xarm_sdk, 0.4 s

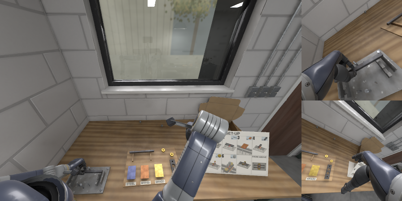R 466 -38 399, 0 0 -100, 100 0 0, 96, tips 15 -12 123, 21 106 124, 4 106 125, -13 107 122, -28 104 102. L 296 549 71, 4 -11 -99, -95 -32 0, 0, tips 16 -36 124, 16 -57 126, 7 -45 63, -10 -43 56, -22 -41 51. Base. Camera 118 33 800, 82 27 -51, 31 -95 0
right.set_servo_cartesian([466.2, -37.9, 398.9, -179.9, 0.2, 90.0])
right.set_gripper_position(850)
right.move_thumb(14.9, -12.0, 123.1)
right.move_index(21.1, 105.6, 124.2)
right.move_middle(3.9, 106.3, 125.3)
right.move_ring(-12.6, 106.7, 121.6)
right.move_little(-28.2, 104.4, 102.2)
left.set_servo_cartesian([295.6, 549.1, 71.5, -179.8, -7.0, -71.2])
left.set_gripper_position(1)
left.move_thumb(15.8, -35.7, 124.3)
left.move_index(15.8, -56.7, 126.3)
left.move_middle(6.7, -45.0, 62.5)
left.move_ring(-10.0, -42.9, 55.7)
left.move_little(-21.7, -41.4, 51.1)
base.move(0.0, 0.0, 0.0)

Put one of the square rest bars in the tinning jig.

right.set_servo_cartesian([466.4, -38.1, 398.7, -179.9, 0.1, 90.0])
left.set_servo_cartesian([295.9, 549.6, 68.2, -179.7, -6.9, -71.2])
left.set_gripper_position(0)
left.move_thumb(19.6, -65.4, 110.5)
left.move_index(22.5, -25.8, 111.0)
left.move_middle(6.7, -45.0, 62.4)
left.move_ring(-10.2, -42.4, 56.0)
left.move_little(-21.3, -41.4, 51.2)
base.move(0.1, 0.0, 0.0)
